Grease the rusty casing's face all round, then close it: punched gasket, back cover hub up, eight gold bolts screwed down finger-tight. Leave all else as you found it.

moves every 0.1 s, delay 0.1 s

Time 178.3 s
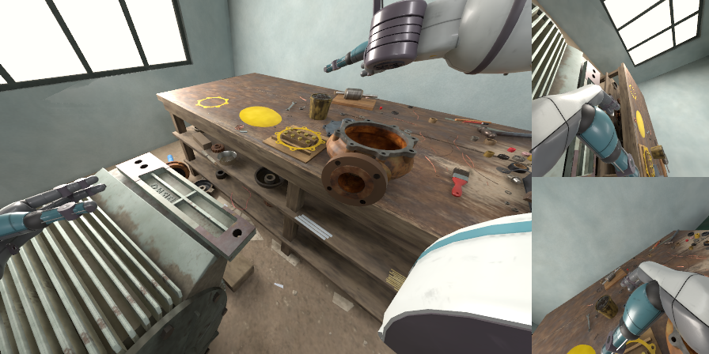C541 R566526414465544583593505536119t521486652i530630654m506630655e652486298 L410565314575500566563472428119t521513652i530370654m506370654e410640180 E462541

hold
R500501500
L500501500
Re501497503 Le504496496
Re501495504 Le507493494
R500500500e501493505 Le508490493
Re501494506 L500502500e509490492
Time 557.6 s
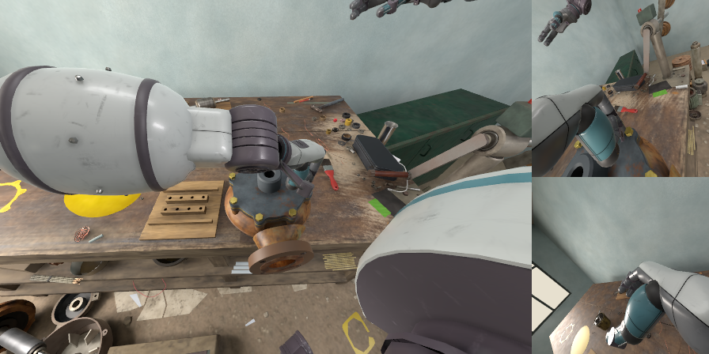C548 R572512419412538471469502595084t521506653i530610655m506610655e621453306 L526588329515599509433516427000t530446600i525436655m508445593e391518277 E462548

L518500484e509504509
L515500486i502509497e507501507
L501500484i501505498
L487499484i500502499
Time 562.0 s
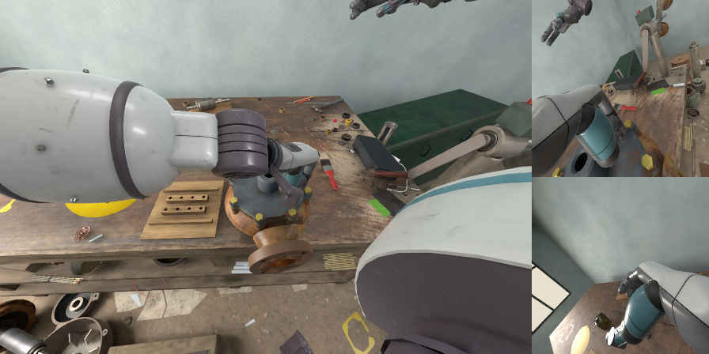C548 R572512419412538471469502595084t521506653i530610655m506610655e621453306 L522589329515598508433517427000t530446600i526440654m508445593e388517274 E462548

L515500508
L511500495
L511500485e505503505
L513500483e508501507
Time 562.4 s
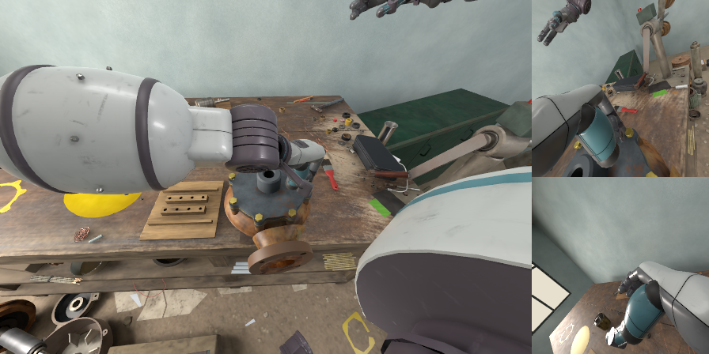C548 R572512419412538471469502595084t521506653i530610655m506610655e621453306 L526589329515599509433516427000t530446600i525437655m508445593e391518277 E462548

L516500483
L513499485
L501499484i501505499
L488499484i500501500
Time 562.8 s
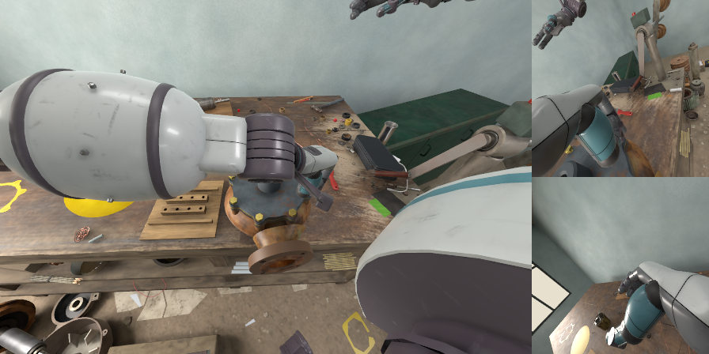C548 R572512419412538471469502595084t521506653i530610655m506610655e621453306 L531589323515599508433516427000t530446600i526440654m508445593e393519279 E462548

L484500493
L488501506
L490501514e496494495
L487500516e493493492
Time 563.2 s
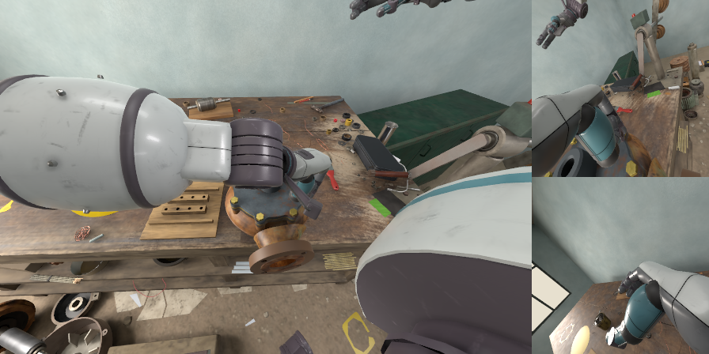C548 R572511419413539471469502595084t521506653i530610655m506610655e621453306 L526589323515598508433516428000t530446600i526444653m508445593e390518276 E462548

L484500516i499496501e490494490
L487500514i499495502e494495493
L500503516i499495502
L512501519i500498501
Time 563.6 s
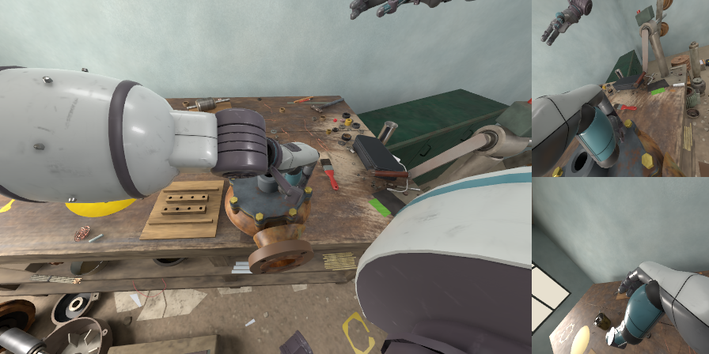C548 R572512419412538471469502595084t521506653i530610655m506610655e621453306 L522589329515598509433517428000t530446600i526440654m508445593e388517273 E462548

L514501513i500501500
hold
hold
hold
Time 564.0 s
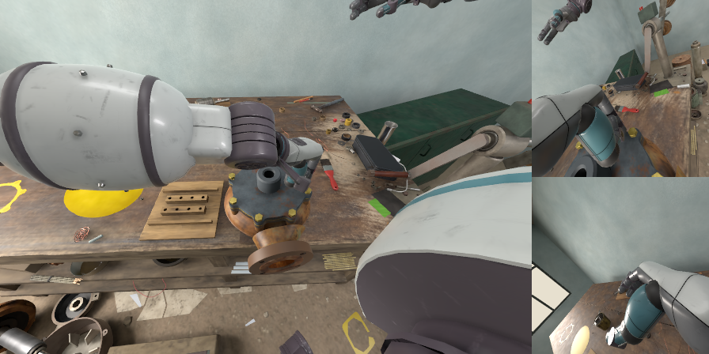C548 R572512419412538471469502595084t521506653i530610655m506610655e621453306 L525589332515599508433516428000t530446600i526440654m508445593e391517276 E462548

hold
hold
hold
hold
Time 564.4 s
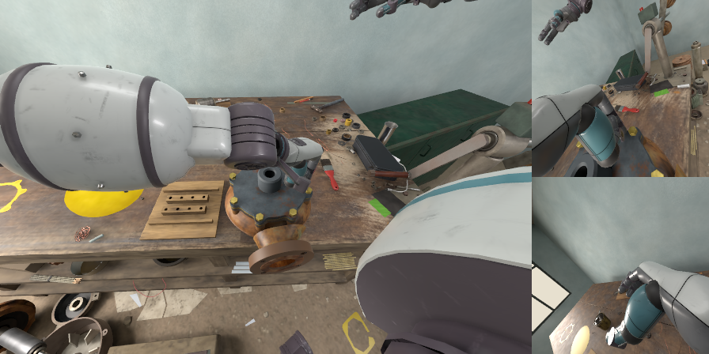C548 R572512419412538471469502595084t521506653i530610655m506610655e621453306 L525589332515599508433516427000t530446600i526440654m508445593e391517276 E462548

L501500500
hold
hold
hold
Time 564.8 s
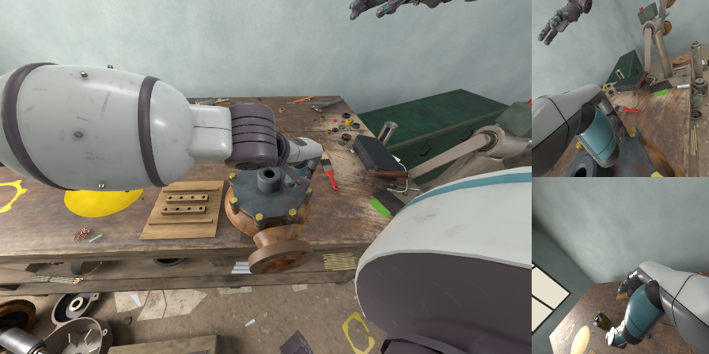C548 R572512419412538471469502595084t521506653i530610655m506610655e621453306 L525589332515599508433516427000t530446600i526440654m508445593e391517277 E462548

hold
L502500495
L505500489
L510500484
L514500484e508501507
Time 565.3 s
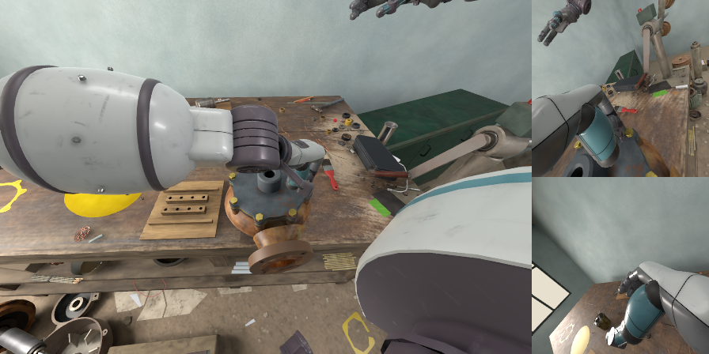C548 R572512419412538471469502595084t521506653i530610655m506610655e621453306 L526589329515599509433517427000t530446600i525436655m508445593e392518277 E462548

L517500484
L513500486
L500500484i501506498
L488499483i500502499
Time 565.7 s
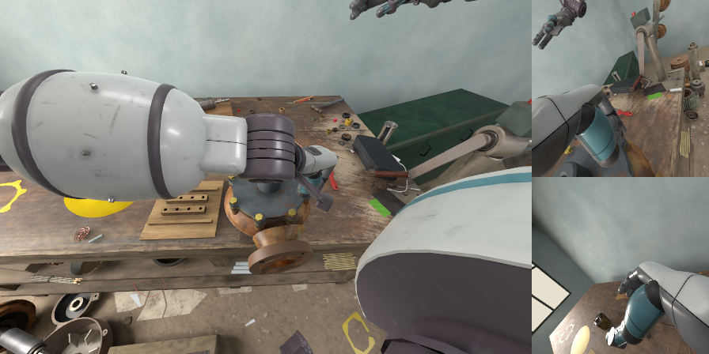C548 R572512419412538471469502595084t521506653i530610655m506610655e621453306 L531589323515599508433516427000t530446600i526440654m508445593e393519279 E462548

L485500493i500501500
L489500506i500499500
L490501515e494492494
L487500516i500499500
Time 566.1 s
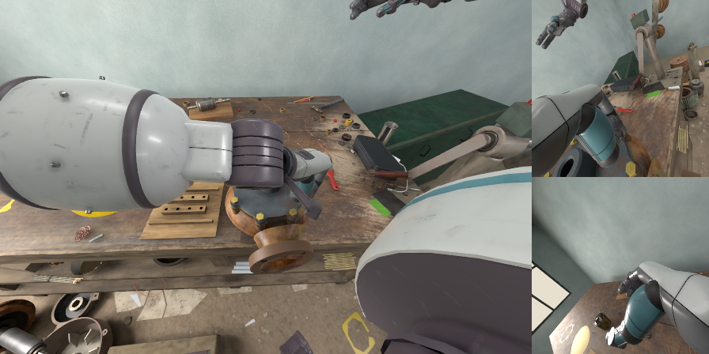C548 R572512419412538471469502595084t521506653i530610655m506610655e621453306 L526589323515598508433516428000t530446600i527445652m508445593e390519276 E462548

L484500515i499495502
L487501512i499493503
L499502515i499493503
L512501517i500499501
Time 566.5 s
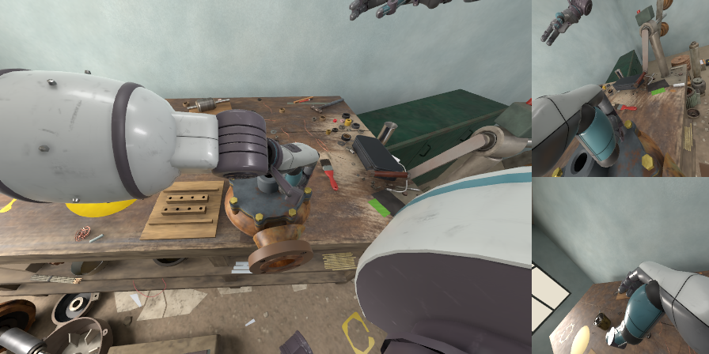C548 R572512419412538471469502595084t521506653i530610655m506610655e621454306 L522589329515598508433516427000t530445600i526440654m508445593e388517274 E462548

L516500508
L512500495
L511500485e506501505
L513500483
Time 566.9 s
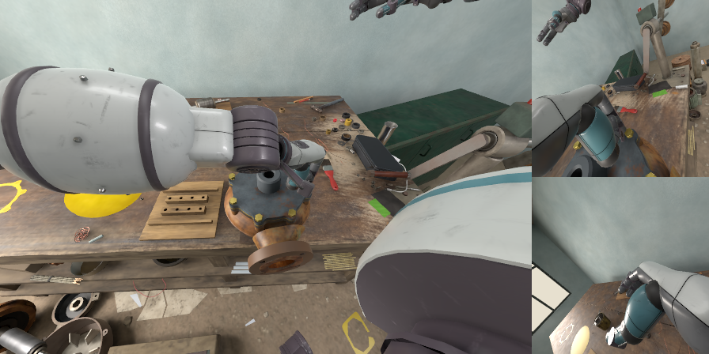C548 R572512419412538471469502595084t521506653i530610655m506610655e621454306 L527589329515599508433516427000t530446600i526437655m508445593e391518277 E462548

L515500484i500504499
L512500487i501506498
L500499485i500505498
L488500484
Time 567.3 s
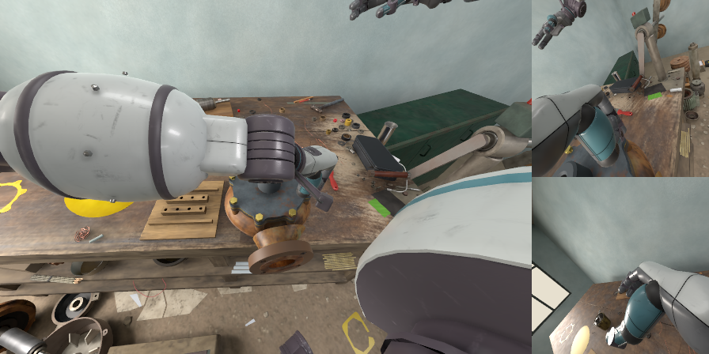C548 R572512419412538471469502595084t521506653i530610655m506610655e621454306 L531589323515599508433516428000t530445600i526441653m508445593e393519279 E462548

L485500493i500500501e488498489
L488500505i500501500e493496493
L489500514i500499501e495493494
L487501516
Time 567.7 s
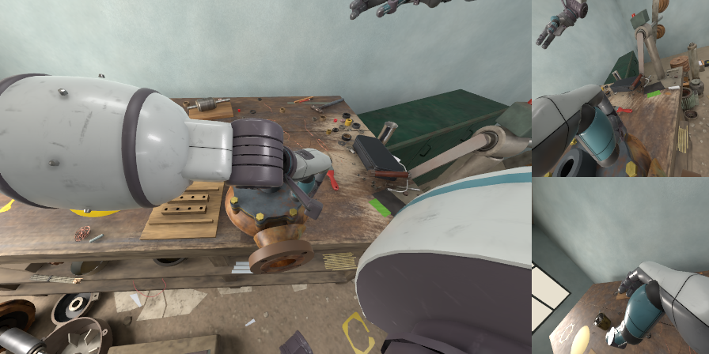C548 R572511419412538471469502595084t521506653i530610655m506610655e621453306 L526589323515598508433516428000t530446600i526444652m508445593e390518276 E462548

L485500516
L488502513
L500502517i499494502
L512502518i499498501
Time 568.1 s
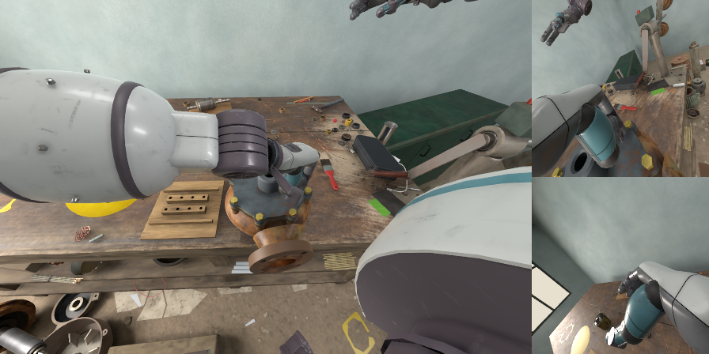C548 R572512419412538471469502595084t521506653i530610655m506610655e621453306 L522589329515598508433516427000t530446600i526441654m508445593e388517274 E462548

L515500508i500499500
L511500494i500501500e507500506
L511499485e506500505
L513499483i500502499e508502507
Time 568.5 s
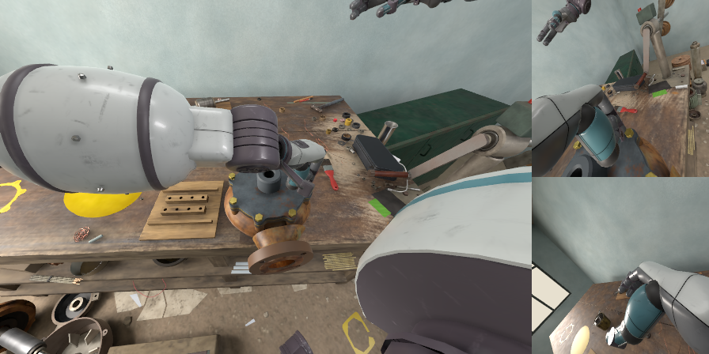C548 R572512419412538471469502595084t521506653i530610655m506610655e621453306 L527589329515599508433516427000t530445600i525436655m508445593e392517277 E462548

L515500485i500502499
L513501487
L501500485i501505499
L488500484i501506498
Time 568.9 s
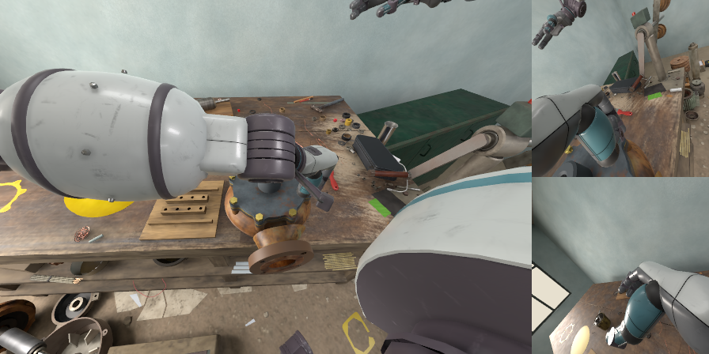C548 R572512419412538471469502595084t521506653i530610655m506610655e621453306 L531589323515599508433516428000t530445600i525438654m508445593e394519279 E462548

L484500493i501504499
L488500506i500500501e493495493
L490500514i500499501e497492495
L488500516
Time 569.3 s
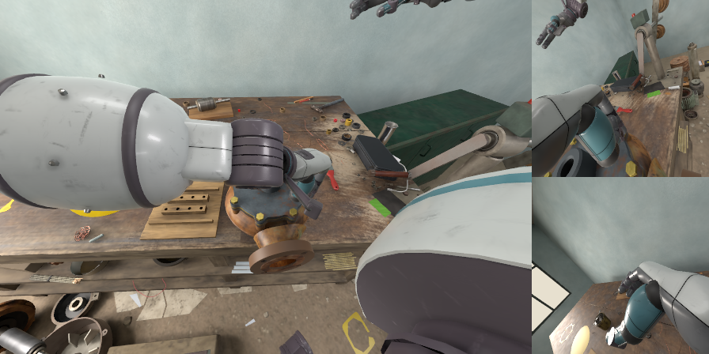C548 R572511419412538471469502595084t521506653i530610655m506610655e621453306 L526589323515598508433516428000t530446600i527444652m508445593e390518276 E462548

L485501515i499496501
L487502512i498493503
L499502515i498492503
L511501517i499497501
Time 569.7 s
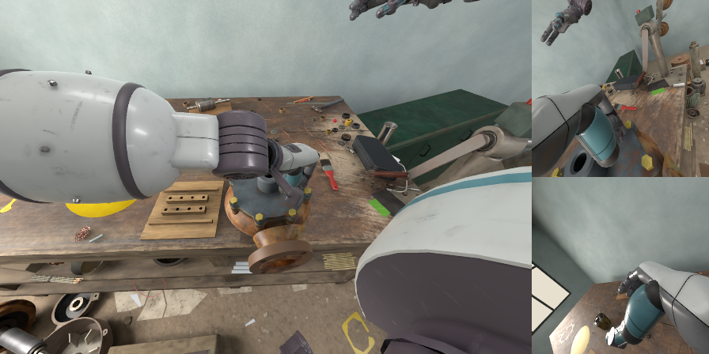C548 R572512419412538471469502595084t521506653i530610655m506610655e621454306 L522589329515598508433516427000t530445600i526439654m508445593e388517274 E462548

L515500508i500501500
L512500495e506499506
L511500485
L513500483
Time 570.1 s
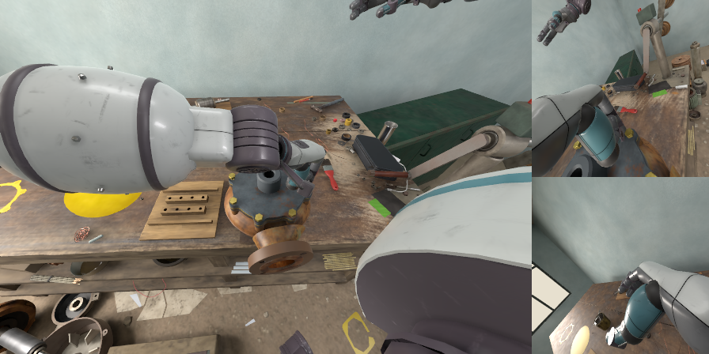C548 R572512419412538471469502595084t521506653i530610655m506610655e621453306 L527589329515599508433516427000t530445600i525436655m508445593e392517277 E462548

L515500485i501504499
L513500488i501505499
L501500486i501506498
L488500484e488498489
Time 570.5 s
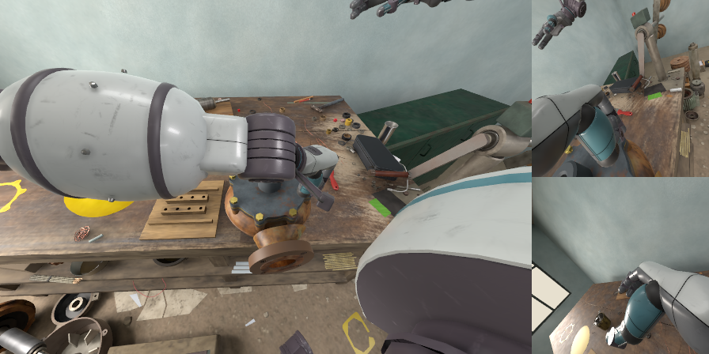C548 R572511419412538471469502595084t521506653i530610655m506610655e621453306 L531589323515599508433516428000t530446600i526439654m508445593e394519279 E462548

L484500493i500501500
L488499505
L490500514
L487500516
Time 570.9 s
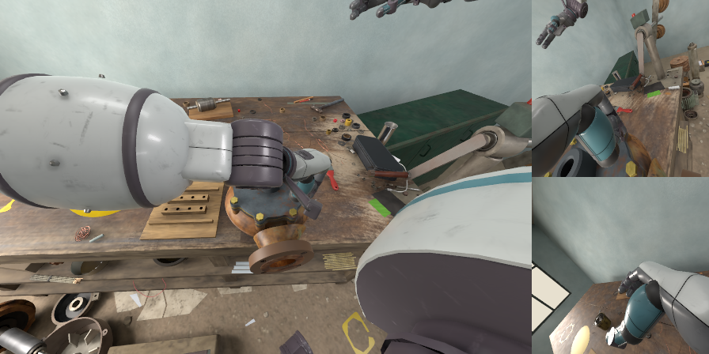C548 R572512419412538471469502595084t521506653i530610655m506610655e621453306 L526589323515598508433516428000t530446600i527444652m508445593e390518276 E462548

L484501515
L487502513i499494502
L500502515i499493502e505496504
L512501518i500498501
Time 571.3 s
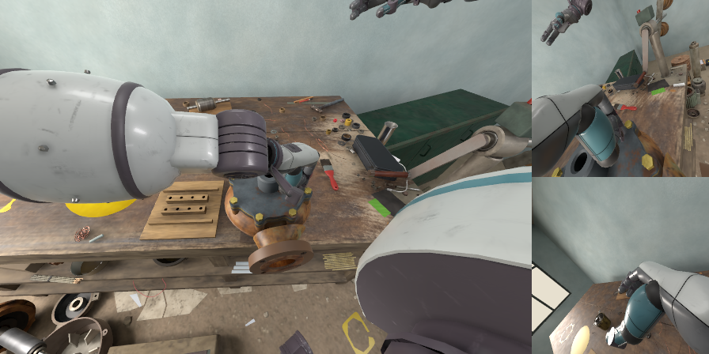C548 R572512419412538471469502595084t521506653i530610655m506610655e621453306 L522589329515598508433517427000t530446600i526440653m508445593e388516274 E462548

L513500513i500501500
L506500506i500501500
hold
hold
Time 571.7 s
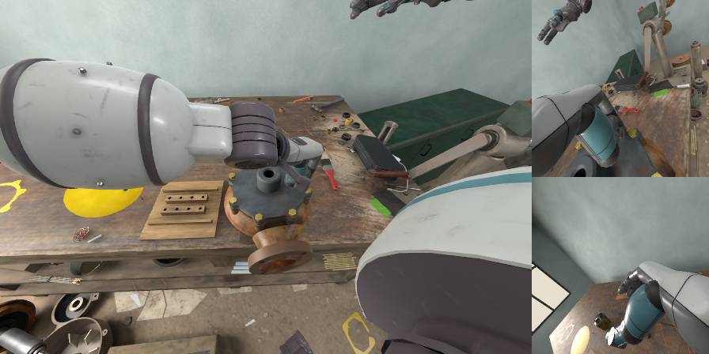C548 R572512419412538471469502595084t521506653i530610655m506610655e621453306 L525589332515599508433516428000t530445600i526439654m508445593e391516276 E462548

hold
hold
L501498501
L501495501
